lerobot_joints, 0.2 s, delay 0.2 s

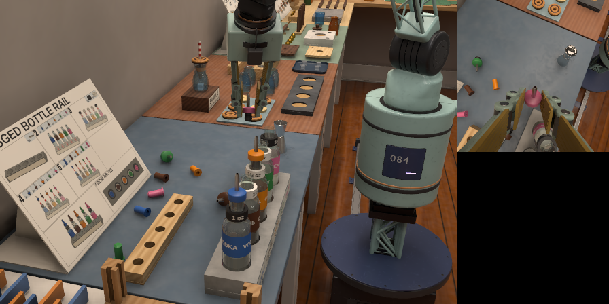R joints 32 29 101 -17 64 -40, 552 -432 211, -32 -11 -94, -30 95 -1, 32. Torso joints 21. Base. Camera 1703 -175 665, -87 -23 -44, -26 97 0
{"j1.pos": 32.0, "j2.pos": 28.9, "j3.pos": 101.0, "j4.pos": -17.2, "j5.pos": 63.7, "j6.pos": -39.8, "grip.pos": 18, "t1.pos": 21.2, "forward.pos": 0.0, "left.pos": 0.0, "turn_left.pos": 0.0}

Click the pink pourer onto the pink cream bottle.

{"j1.pos": 21.5, "j2.pos": 35.8, "j3.pos": 89.4, "j4.pos": -24.3, "j5.pos": 83.6, "j6.pos": -33.5, "grip.pos": 12, "t1.pos": 21.1, "forward.pos": -0.1, "left.pos": 0.0, "turn_left.pos": 0.0}
